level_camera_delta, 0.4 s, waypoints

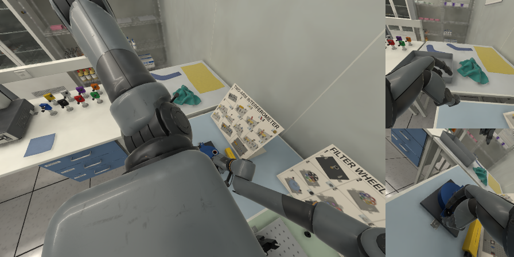R 133 701 259, 0 100 0, -58 0 81, 25, tips 17 26 124, 25 67 125, 6 67 124, -13 40 67. L -111 535 584, 46 76 45, 69 1 -72, 37, tips 17 -9 124, 27 -83 125, 6 -44 75, -13 -40 66. Base. Head 66 53. Camera 760, 0 79 61, 100 0 0

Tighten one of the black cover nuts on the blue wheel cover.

R499501501500504500488t500506500i500494500m500496500r500500500 L500501501500500500501t500500500i500499500m500500500r500499499
